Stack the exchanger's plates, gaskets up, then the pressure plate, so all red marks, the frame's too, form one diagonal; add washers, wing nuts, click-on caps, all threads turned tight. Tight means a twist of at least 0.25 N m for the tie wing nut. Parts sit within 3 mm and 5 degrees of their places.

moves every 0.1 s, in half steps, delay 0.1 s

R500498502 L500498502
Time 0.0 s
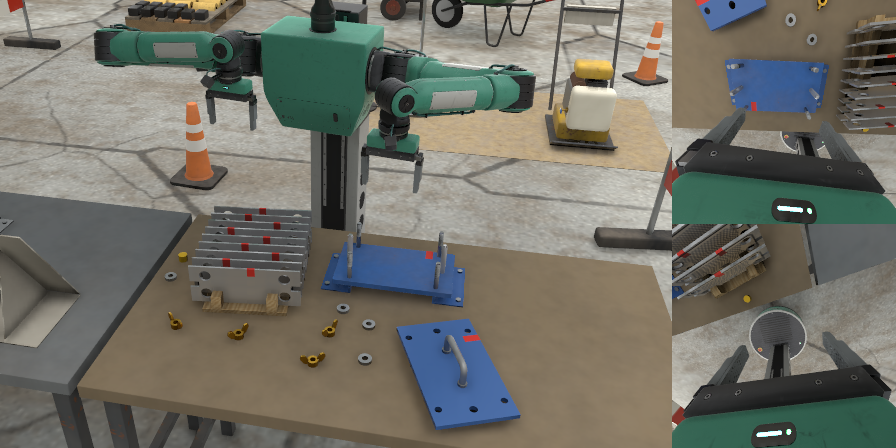C532 R433693677501600500405500532110e349650714 L534694596500600501406500533110e611652648

B501502500
B504507500
R500500502 B509515500
B514524499
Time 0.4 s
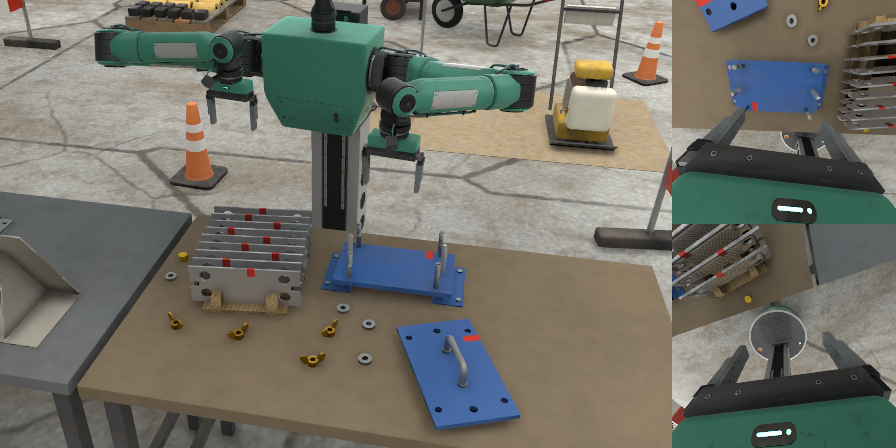C532 R434692676501600500405501532110e350650713 L535693595500600501406500533110e612652647

B518531499
B522537499
B525543500
B528549499
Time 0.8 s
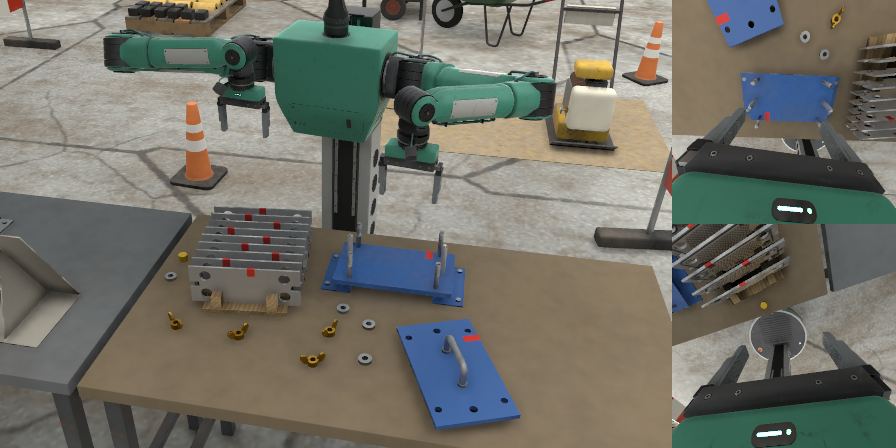C532 R444693663501600500405501533110e359650702 L545694583500600501406500533110e621652636

B531554499
B534558499
B535560500
B536562499
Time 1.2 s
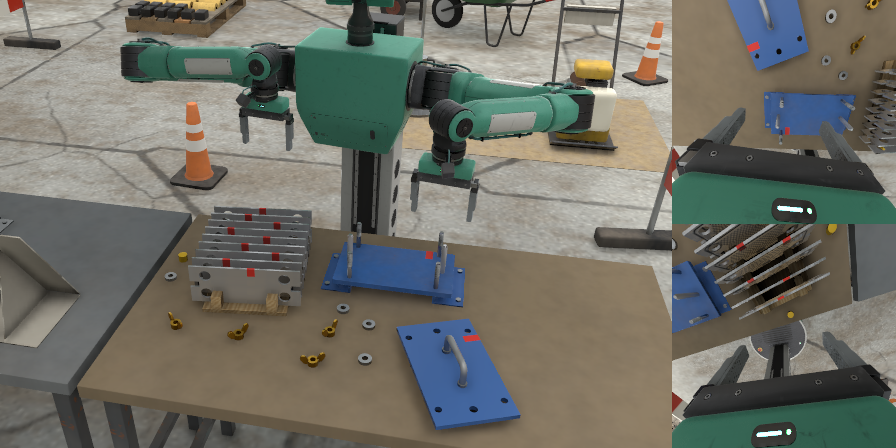C532 R462693643501600500406501533110e375650684 L562694563500600501406500533110e637652616

B537563499
B537563499
B535561499
R499498504 B535559499
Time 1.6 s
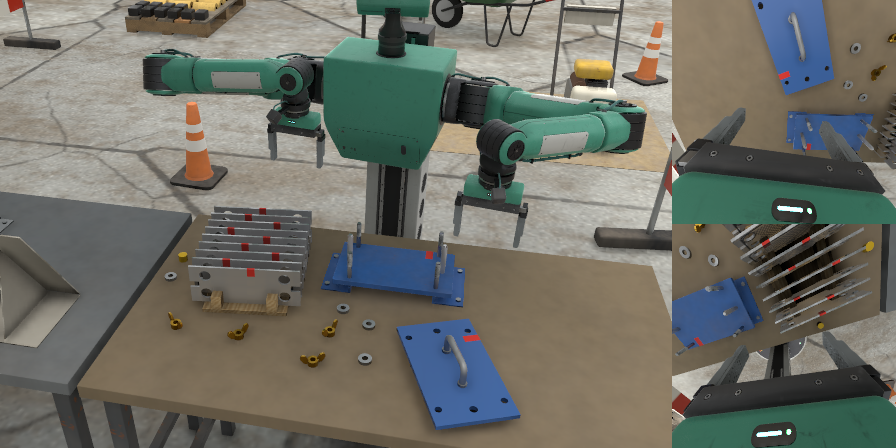C532 R482693620500600500406500533110e395650661 L582694539500600501406500533110e657652593

B533556499
B530552499
B527547499
B524541500
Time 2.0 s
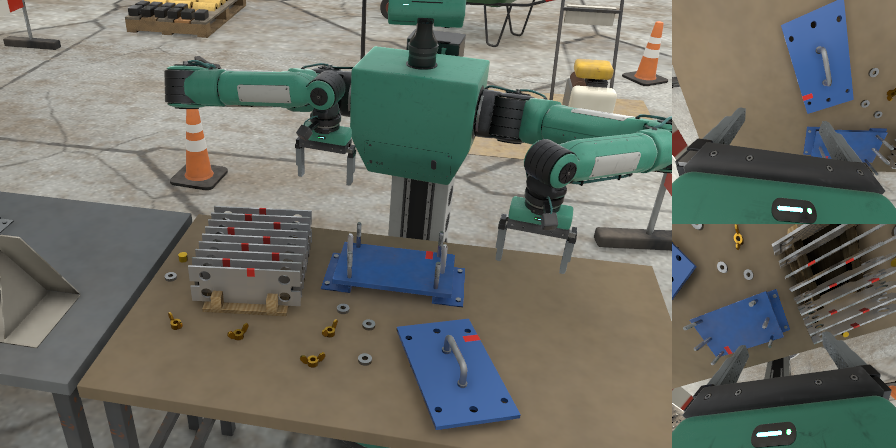C532 R499693600500600500406500533110e413650641 L599694519500600501406499534110e675652572

B520535500
B517529499
B513521499
B508513500
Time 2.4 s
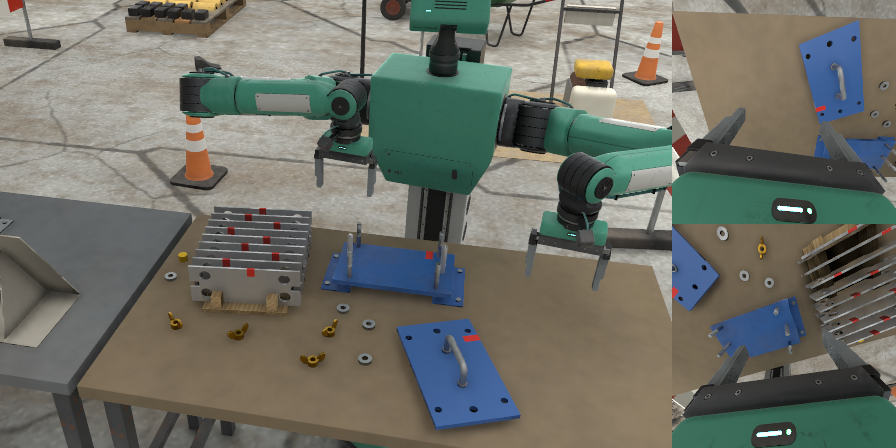C532 R509692588500600500406500534110e424650628 L609694506500600501406499534110e686652558

hold
hold
hold
hold
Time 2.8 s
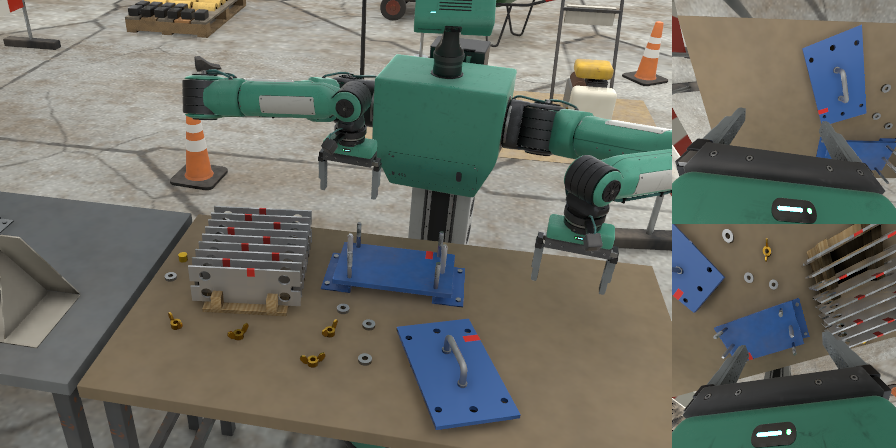C532 R511692586501600500406500533110e427650625 L611693505500600501406500534110e689652555

hold
hold
hold
hold
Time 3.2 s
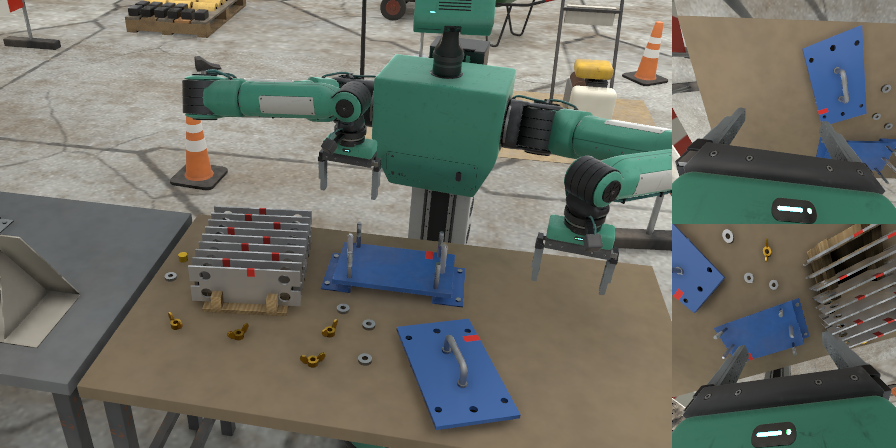C532 R511693586500600500406500533110e427650624 L611694504500600501406500534110e689652555

hold
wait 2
R500496502 L500496502
R500490502e500494498 L498490502e496492497
R499482504e500484498 L499480504e496482497
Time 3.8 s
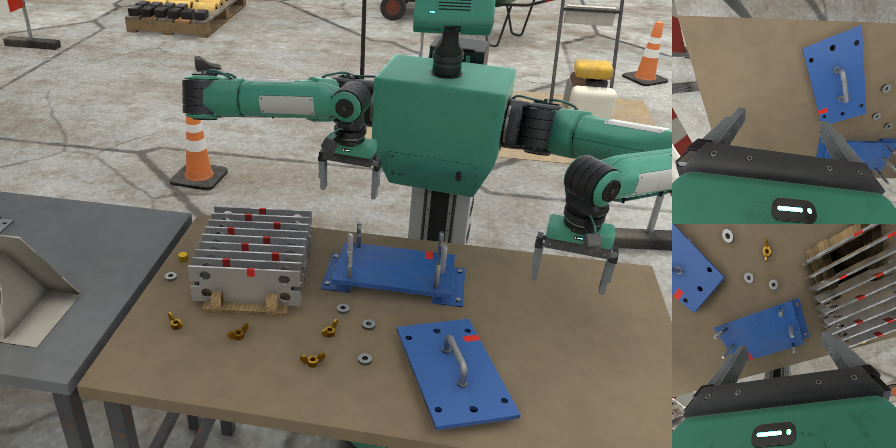C532 R511692586501600500406500533110e427650624 L611694504500600501406500534110e689652555

R499472504e500474500 L499470504e496472497
R501464504e500466500 L501462504e496464499
R500456502e502462498 L500454502e496460497
R500446502e502456498 L500446502e496454497
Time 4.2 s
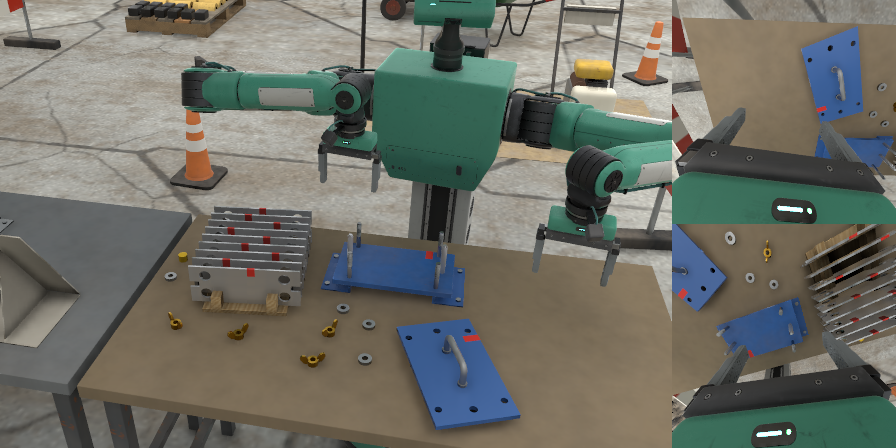C532 R511687586501600500406500533110e427644624 L611688505500600501406500534110e689647555

R498448502e500456498 L500448502e496456497
R498452502e500456500 L499450504e496456497
R500456502e500458500 L499454504e496456497
R500456502e500460498 L498456502e496458497
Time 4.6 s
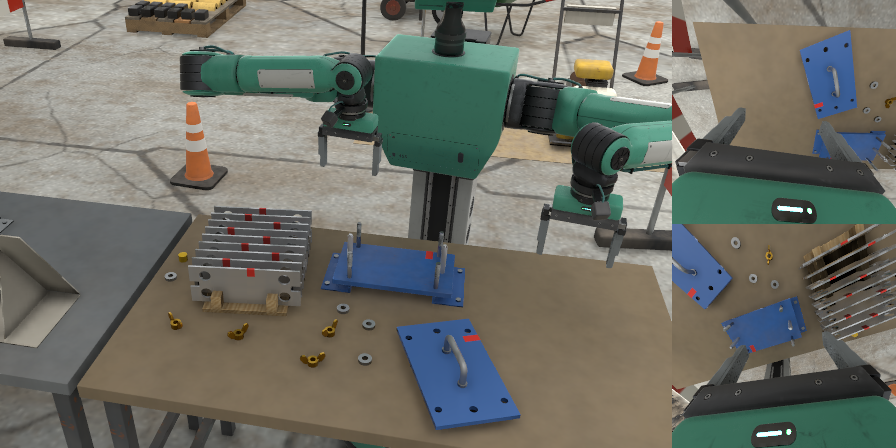C532 R511677586500600500406500533110e427635624 L611678505500600501406500534110e688637555

R501454504e500460498 L500454502e496458497
R499458504e500460498 L500456502e496458497
R499456504e500458500 L501456504e496456497
R500454502e500458500 L499454504e496456497
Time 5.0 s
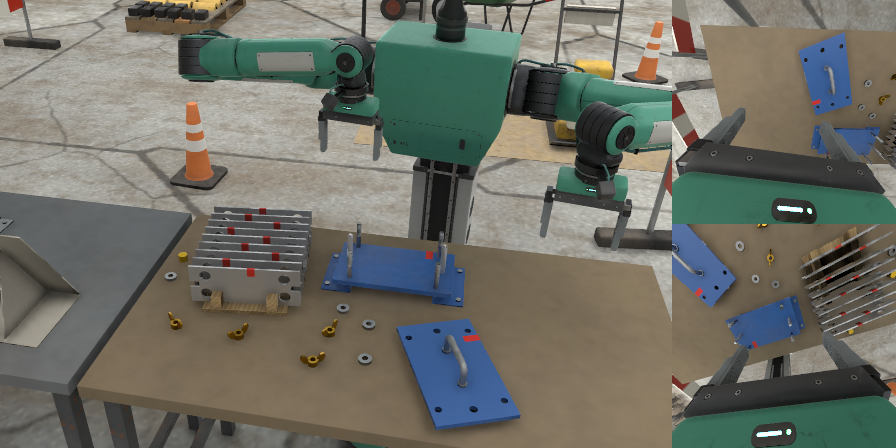C532 R511667586500600500406500533110e427626624 L611668504500600501406500534110e688628555

R500456502e502460498 L499454504e496458497
R500460502e500462498 L500458502e496460497
R499462504e500464498 L500460502e496460497
R499458504e500460500 L500458502e496458497
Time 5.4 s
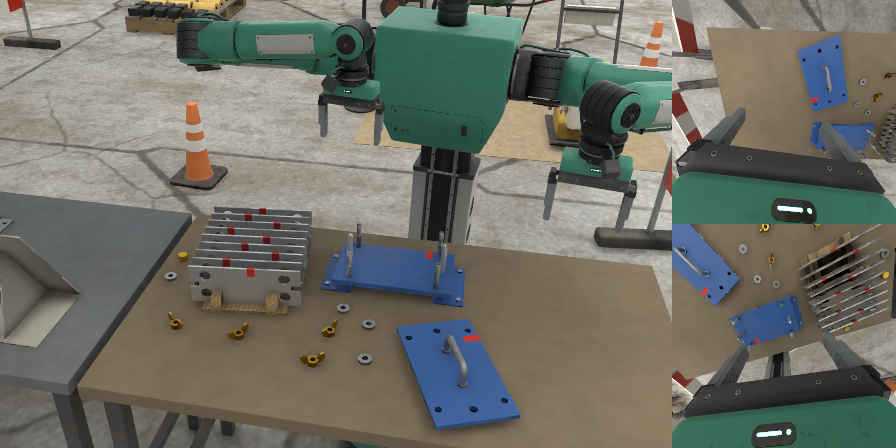C532 R511658586501600500406500533110e427617624 L611659505500600501406500534110e688619555

R498454502e500458500 L499454504e496456497
R500456502e500460498 L499456504e496458497
R501456504e500460498 L499456504e496458497
R501458504e500460498 L500456502e496458497
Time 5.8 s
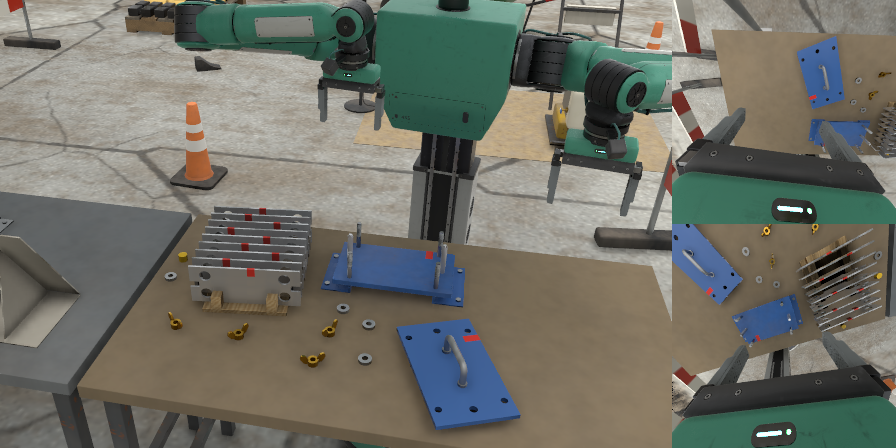C532 R511649586501600500406500534110e427608624 L611651505500600501406500534110e688610555

R498454502e500458498 L500454502e496456497
R498452502e500456498 L501450504e496454497
R501450504e500454500 L499450504e496452497
R501454504e500458498 L499454504e496456497
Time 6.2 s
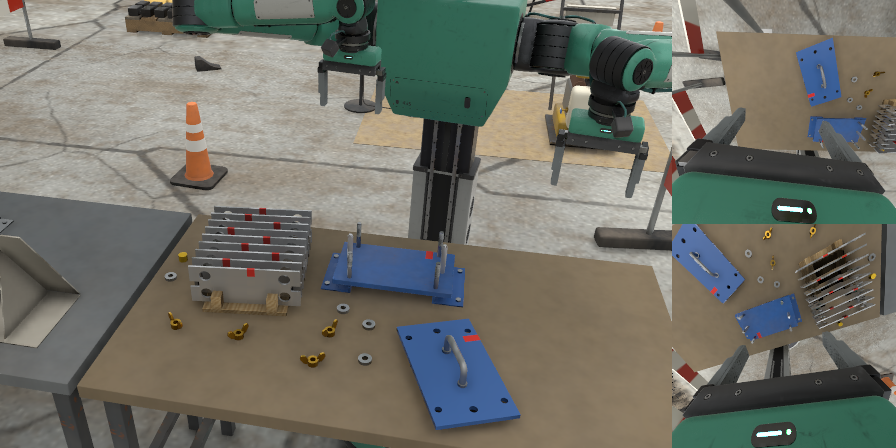C532 R511640586500600500406500533110e427598624 L611641504500600501406500534110e688601555

R499456504e500460498 L499454504e496456497
R498458502e500458498 L500456502e496456497
R500466502e500462498 L500464502e496458497
R501474504e500472498 L501474504e496470497
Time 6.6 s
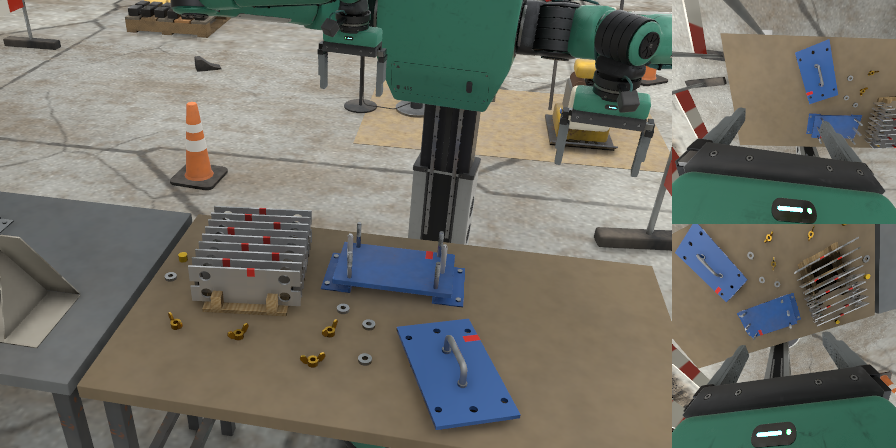C532 R511631586500600500406500533110e427589624 L611632505500600501406500534110e688591555

R499484504e500486498 L499484504e496482499
Le496494497
hold
hold
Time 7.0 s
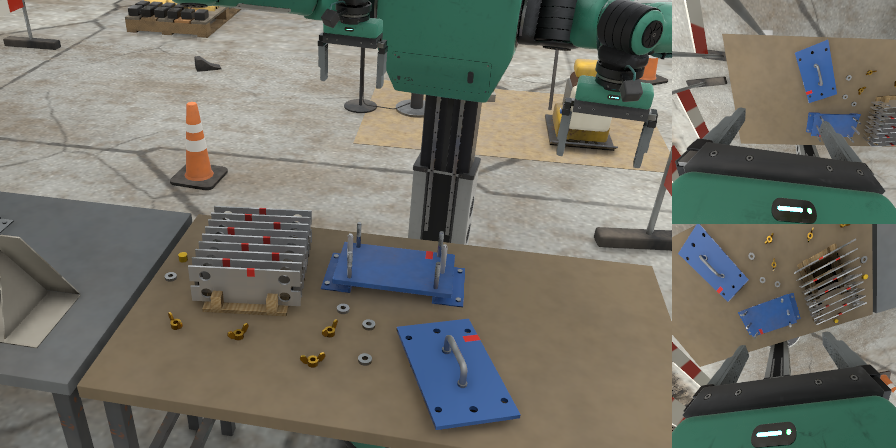C532 R511628586500600500406500533110e427585624 L611629505500600501406500534110e689587555

E496503
R501498504 E481514
E461528
E451536
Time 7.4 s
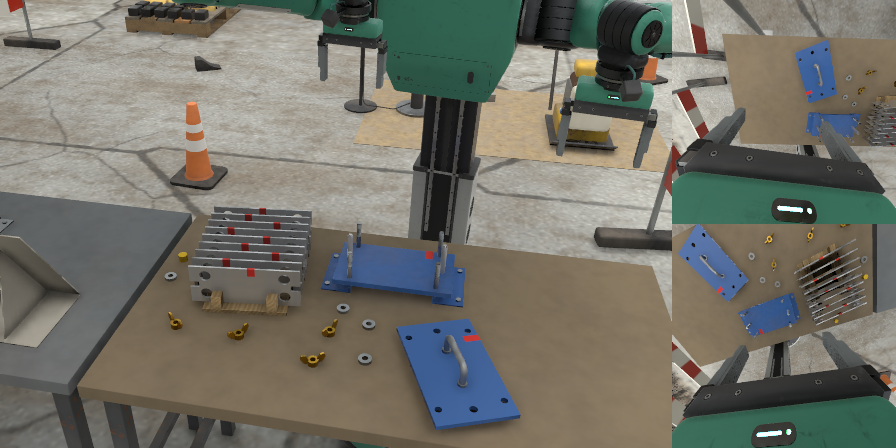C532 R511628586500600500406500533110e427585624 L611629505500600501406500534110e689587555

E459530
hold
hold
hold
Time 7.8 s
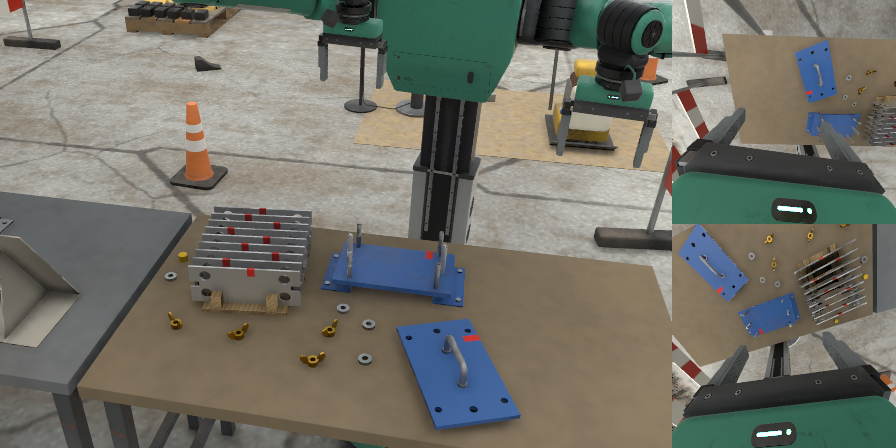C532 R511628586500600500406500533110e427585624 L611629505500600501406500534110e689587555

hold
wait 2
R508502512504500492500 L489500510501496504500
R520506523507500485500 L472504518504492511500
R539512540516498471500 L448508533509486520500
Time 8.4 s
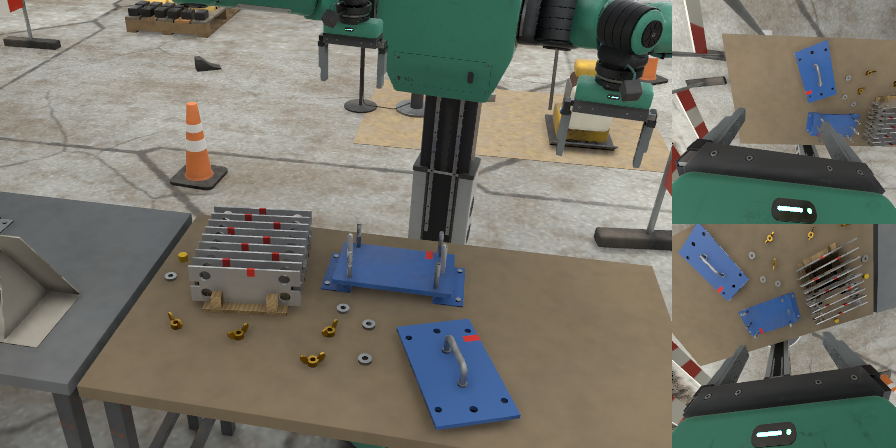C532 R512628587502600501406502533110e426585624 L610629505499600501406499533110e689587555

R556514557524496458500 L425510547514476529500
R573504577534492444500e484562514 L402512561521462535500
R582486590541490433500e482570521 L389510572528452539500e492520490
R582462592544490426500e479580524 L387506577538444538500e490514491
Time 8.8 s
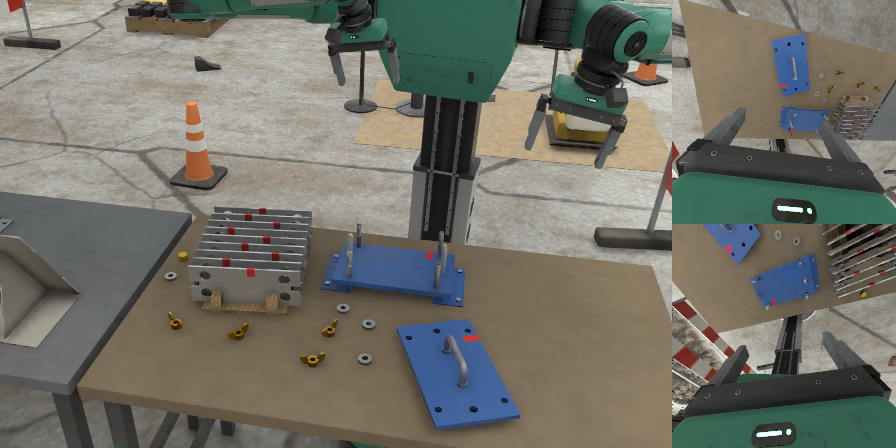C532 R523630597529594518408522533110e424595626 L596631513479597509404478515110e688590554

R576440586545494421500e483588529 L391498577546440535500
R566418568546502419500e484588535 L397494575553438531500
R552400548550510417500e488588540 L401488574558438527500
R534390518552520419500e491588548 L408486572564438520500
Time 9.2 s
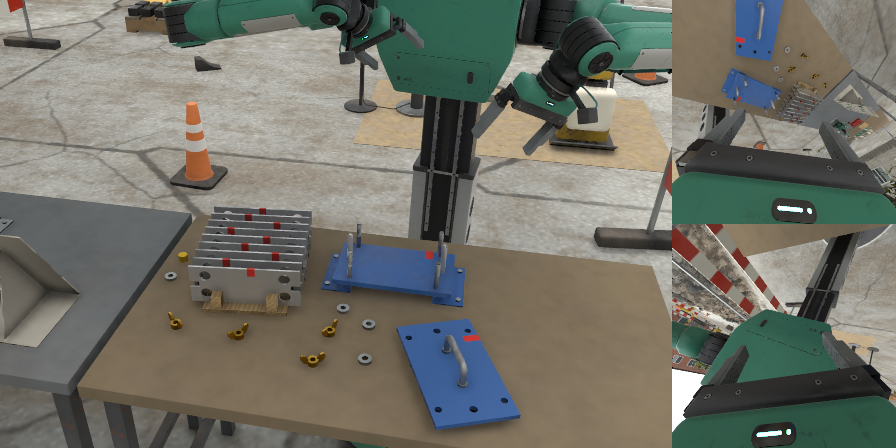C532 R538619614571556544429557542110e420611632 L573632529450584522416459465110e687593553

R516388492556528422500e493588553 L413482568571438516500
R493400462559536431500e494580561 L420482563576440512500
R477416434563542438500e497574565 L425480559579442509500
R461442412565544450500 L430480556584444505500
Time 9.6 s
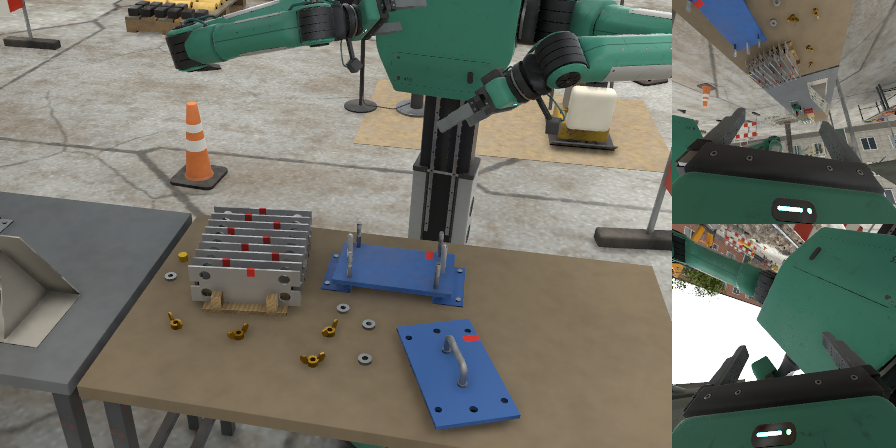C532 R542597613593493537474560576110e418628643 L555629542430563532446482418110e684596550

R450470397569546460500 L433482551589446501500
R443500390569544468500 L438488542592448496500
R442526391569542474500e499530559 L443492537593450494500e469496483
R437550395569538480500 L446500529594450491500e464490483
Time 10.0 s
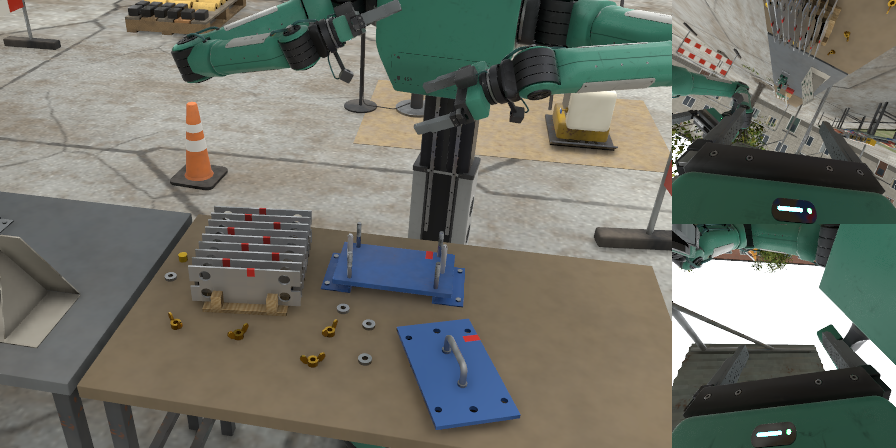C532 R533590592590457494516519597110e418639657 L540626552416542534483539410110e679597547

R435570404568536487500 L449508524595452487500e462486481
R436588412567534492500 L451518517596452484500
R435600421567532492500 L455526511595450482500
R433608434566530494500 L458532506593450481500
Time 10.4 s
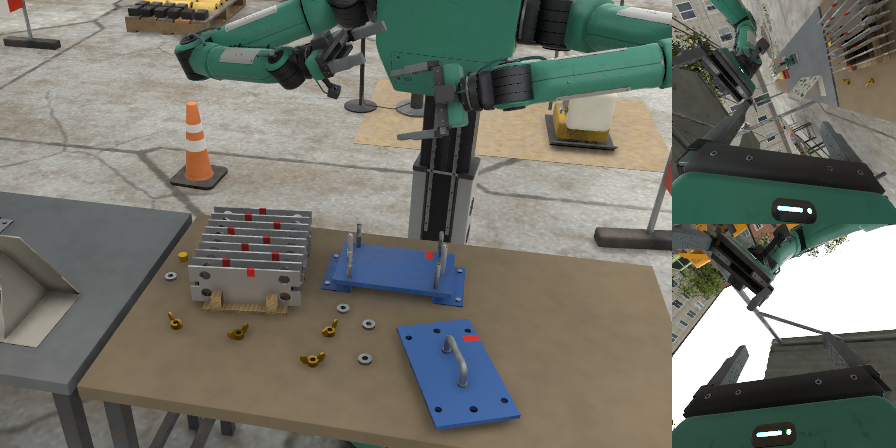C532 R519605571578463450540469586110e417641669 L529628557408529527515589457110e672594544

R432618445564530495500 L462538507595450482500
R433622458563530498500 L465542510596452484500
R431626466561530498500 L470544510596454484500
R429626478558532497500 L474546509597454486500
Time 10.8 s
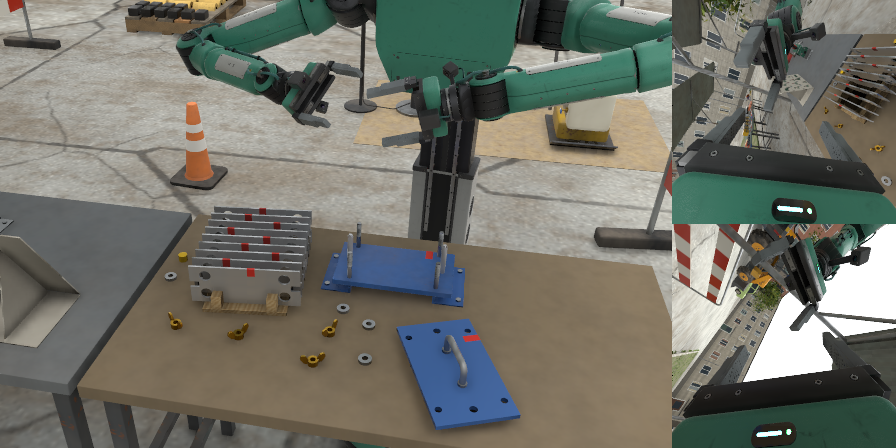C532 R504629559563490423553434553110e416639677 L520636558405528512530590531110e662594540

R426630487558534495500 L476548510597454486500
R423628497557536493500e507512525 L480554511597454488500
R424624505554538492500e509516520 L482554510595452488500
R423626516556540491500e509520520 L484560510595450488500
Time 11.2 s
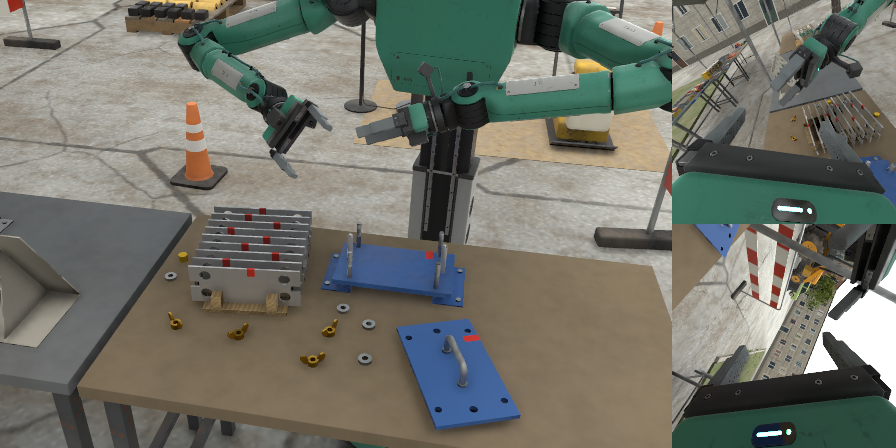C532 R488656556544522413558419508110e417639684 L515647560406534502517543589110e655606537

R422622527554542490460e508514516 L487560513594450489500
R424620539552542491460e505510515 L491564518594450489500
R425616547550542491460 L493564523589448489500e474600517
R430612560552542491460 L494568532587448487500e470598523
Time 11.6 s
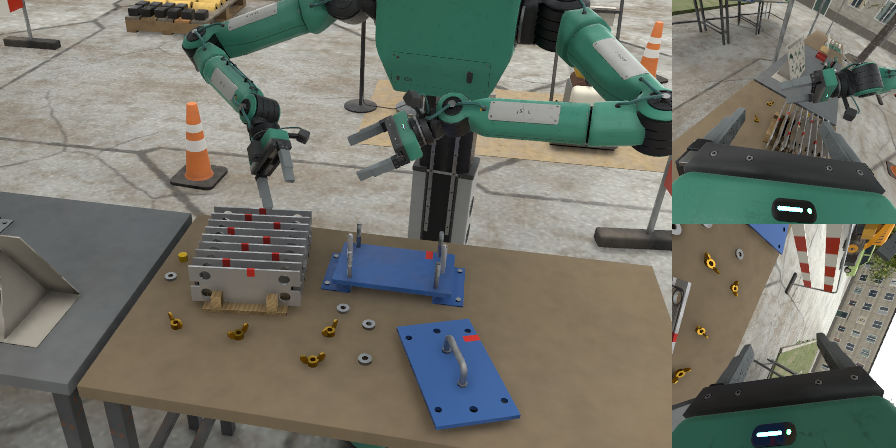C532 R471683561521554418547421460082e418642688 L511660562410544494482475595110e650628538

R430610573554542492460 L496572537586446485500e465596529
R438602585555540494479 L500572544583448482500
R444596595557538493500 L503570552578450480500
R450590608559536493500 L506560553568456481500
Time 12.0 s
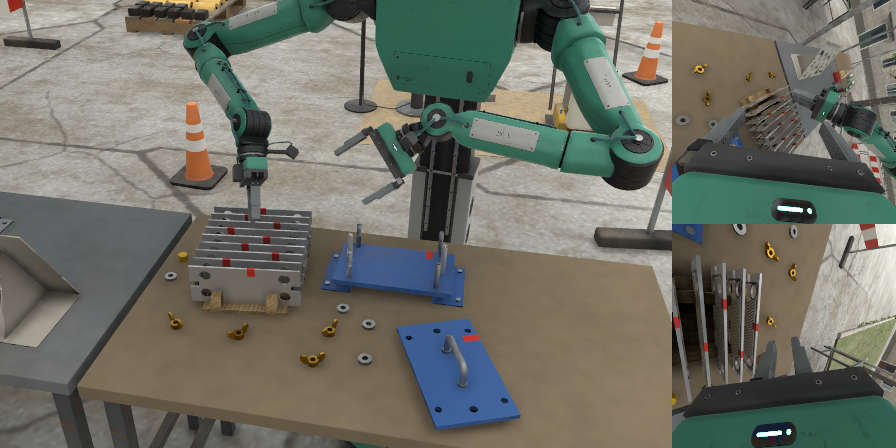C532 R456706575503580441525442423022e418641691 L510675570419558493447432550110e643648544

R459578614559532493500 L505546547554464484500e471552527
R467564613557528493500 L506530536536476488500
R477546601551522495500 L503516522521486493500
R487530579539514495500 L504508511509494497500
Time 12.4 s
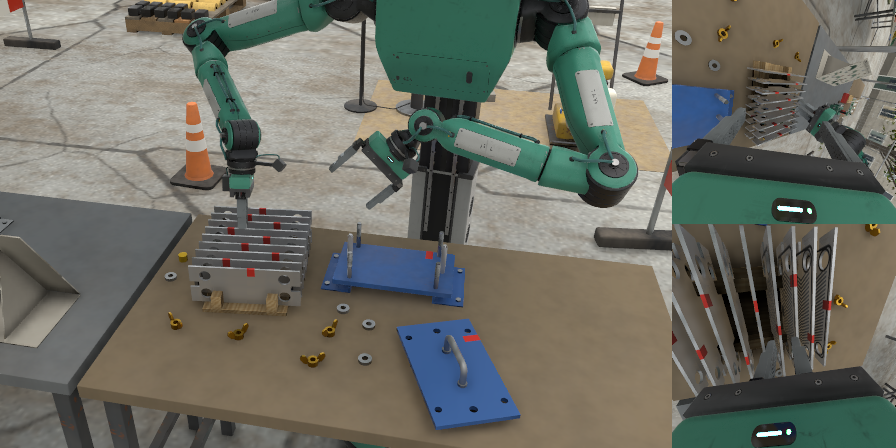C532 R446723598498598478501478402022e418638693 L510685579428570499430428504110e637660550

R494516555527508497500 L504502505504498499500
R499506528515504499500
hold
hold
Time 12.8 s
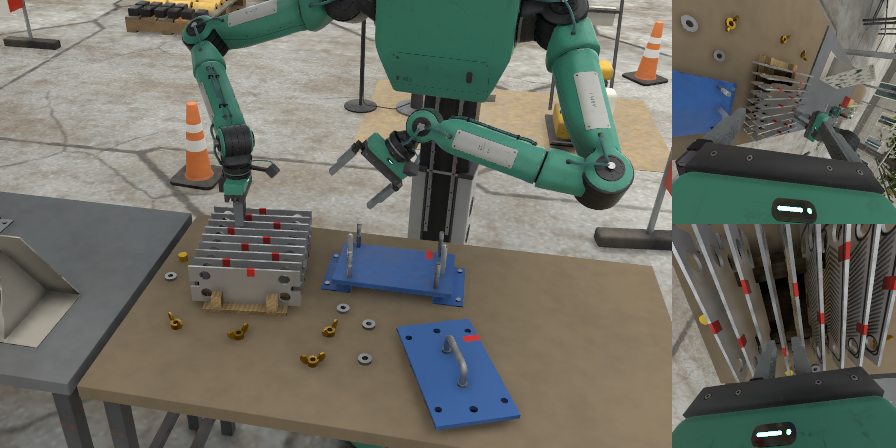C532 R444728611500600499493499400022e418638693 L510686581430571500429430499110e637662551

hold
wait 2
R505496502 L503496503
L505496502
hold
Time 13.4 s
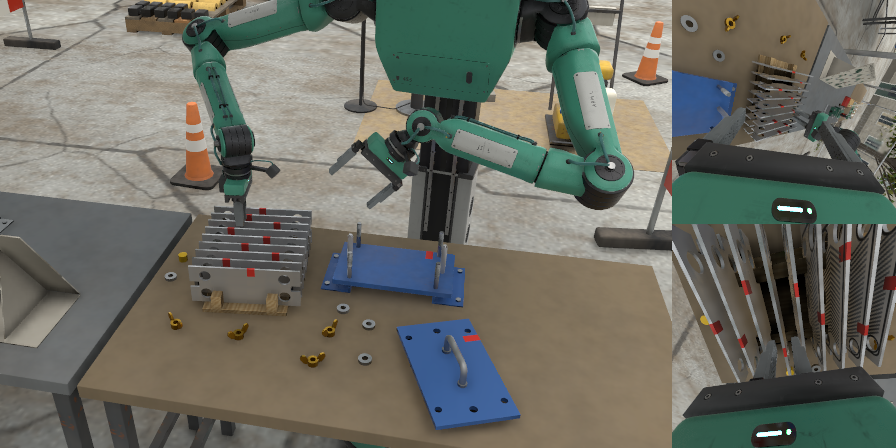C532 R444728611499600500493500400022e418638693 L510686581430571500429430499110e637662550

hold
hold
R503512503
R504528505
R504544505
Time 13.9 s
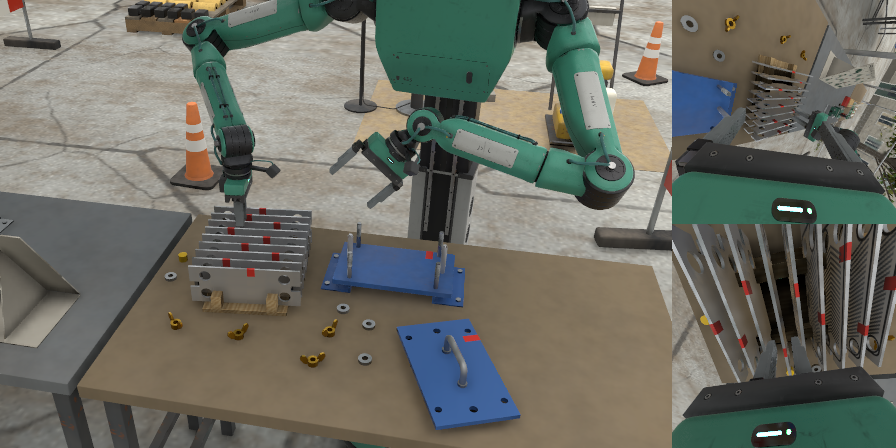C532 R444730611499600500493500400022e418639693 L511686581430571500429430499110e637662550

R503550503
R503542501
R504526501500500500478
R503510501
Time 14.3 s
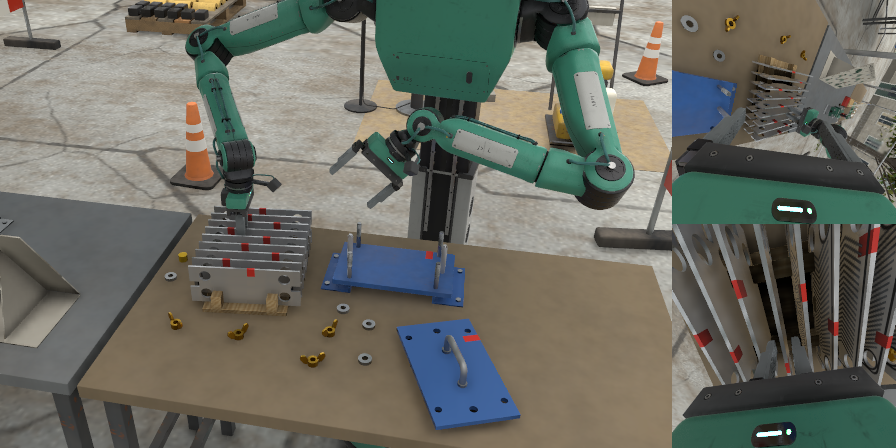C532 R445738611500600500493500400022e420644692 L511686581430571500429430499110e637662550

hold
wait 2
L503498501
R503498501500500500500
R503496501
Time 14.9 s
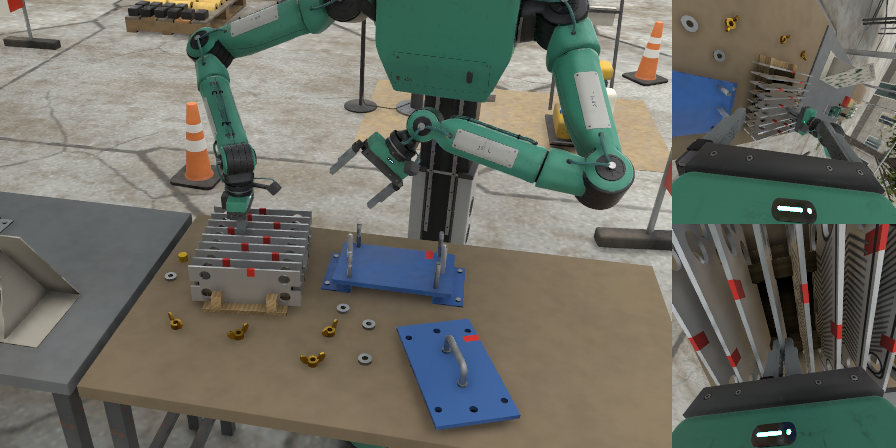C532 R445740612500600500493500400005e420645692 L511686581430571500429430499110e637662550

R503490501
R503466501
R503438501
R503408501
R504394501500502500500
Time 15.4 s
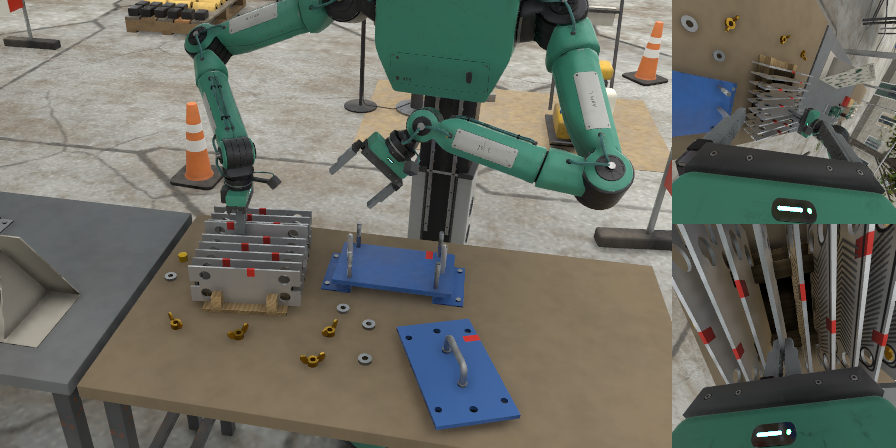C532 R445734612500600500493500400005e419641693 L511686581430571500429430499110e637662550

R509396497503508497500
R521410493508518491500
R538436483515536482500
R557464474523554475500
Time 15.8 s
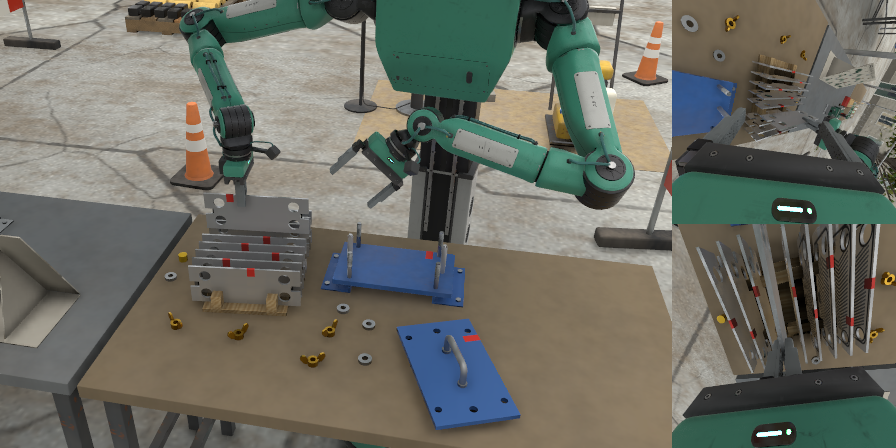C532 R446713611502600502487503401005e416632694 L511686581430571500429430499110e637662550

R571480467528566469500
R576486463529570469500
R578486463531572466500
R577486461531572466500 L503498503
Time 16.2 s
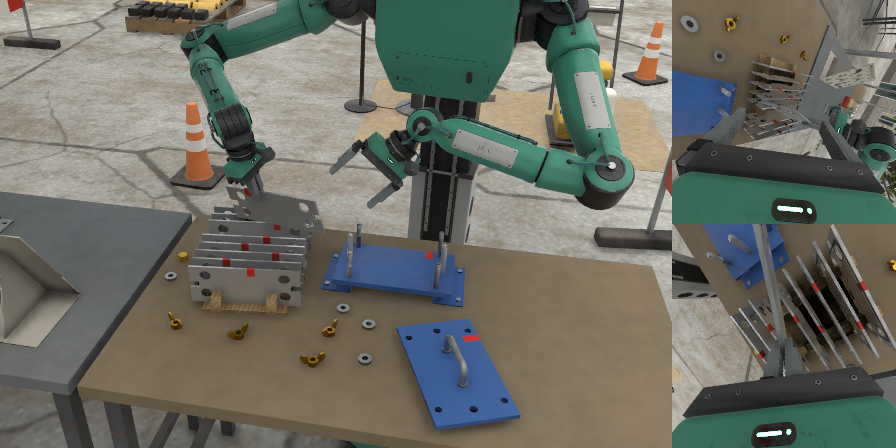C532 R459708604526596515449526418005e418643685 L511686581430571500429430499110e637662550

R576486461529572467500 L497504503
R575484460529572467500 L486514503
R572484458529570467500 L471532502
R564486459526564470500 L458544502
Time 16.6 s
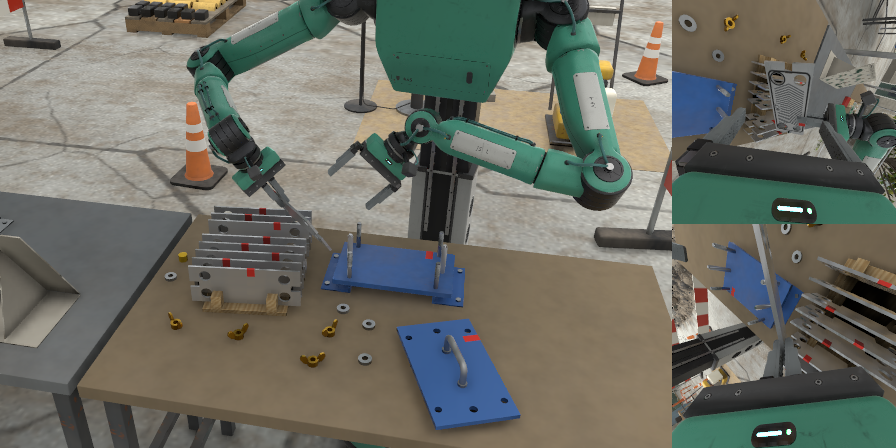C532 R475705596555583513426555462005e422653679 L509687581430571500429430499110e635663551

R547490471518546479500 L456546500e462518513
R530492483513530487500 L460540501e465514510
R516494492506514494500 L477526501e479508507
L492510501
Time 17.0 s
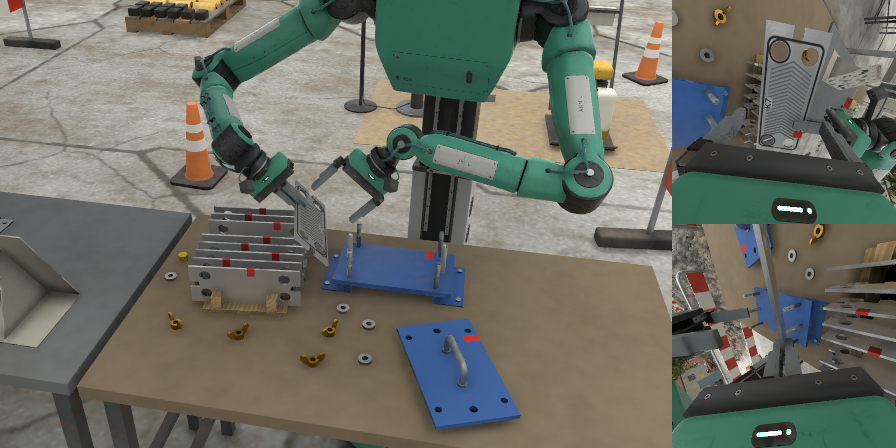C532 R485704589570572502428570498005e425658678 L500697581430571500429430499110e628667554

hold
hold
L503498501
hold
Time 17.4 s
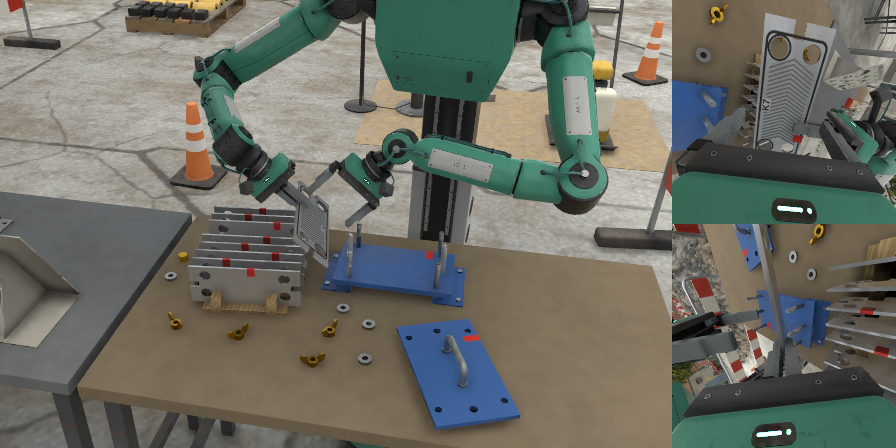C532 R486704588571571501429571500005e426658678 L498698581429571500429429499110e627667554

hold
L496504501
L488512502
L477524501
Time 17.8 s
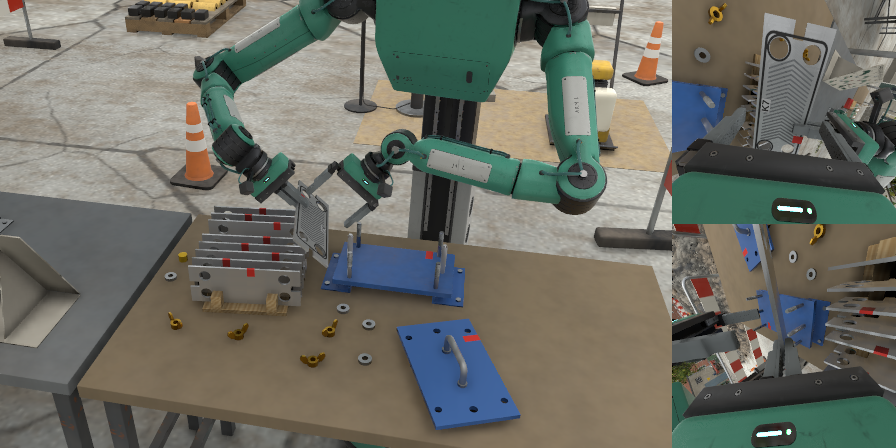C532 R486704588571571501429571500005e426658678 L497699580430571500429430499110e626667554

L469530502
L468532500
L475526502
L488516502
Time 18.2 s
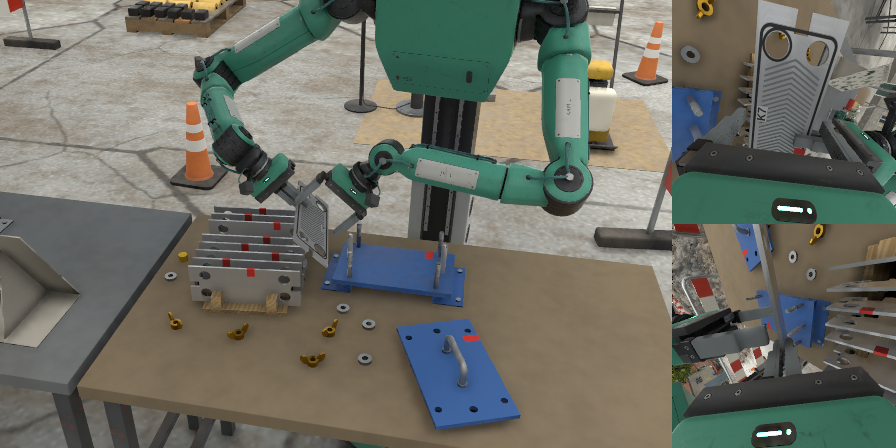C532 R486704588571571501429571500005e426658678 L491706580430571500429430499110e621670557

L496504501500502500460
L503498501500502500460
L504498501500500500460
L503498501500500500490
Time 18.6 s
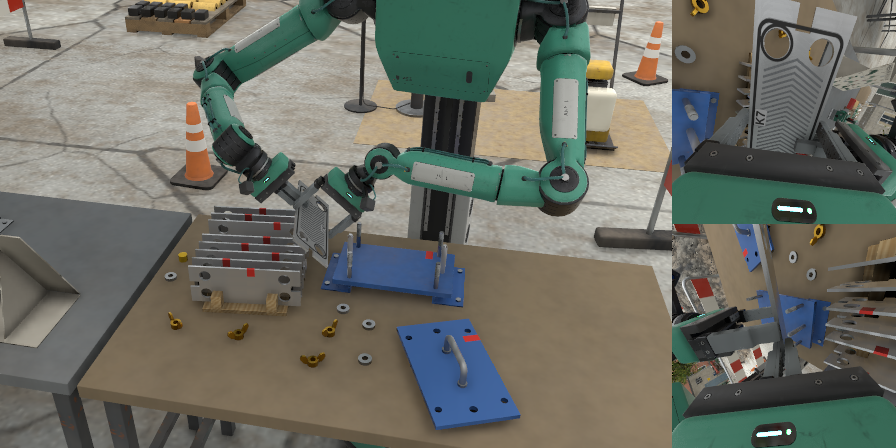C532 R486703588571571501429571500005e425658678 L489707580430571501429430499100e619671558

L503498501500500500490
L503498501500500500490
R503498501498500501517
hold
R503498501500500500500
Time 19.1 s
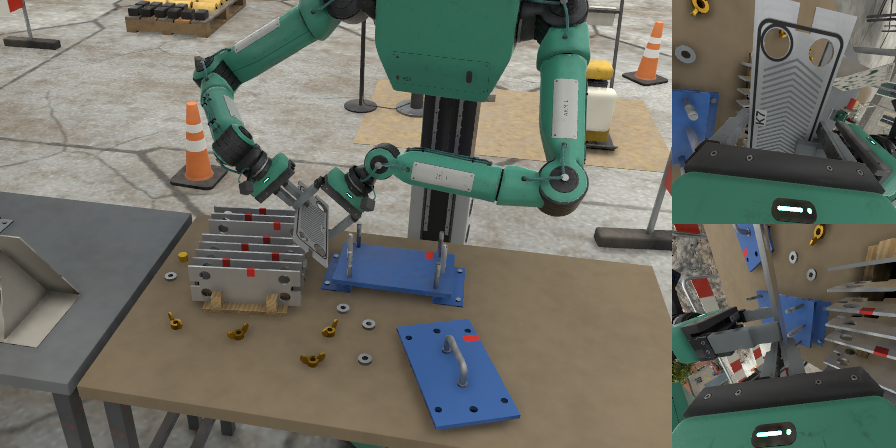C532 R486703588570571501429571499020e426658678 L489707580430571501429430499099e619671558

R503498503
R501496502
R490484501
R475472502498498501500
R456468500496490506500 L510500505497506499500e500486487
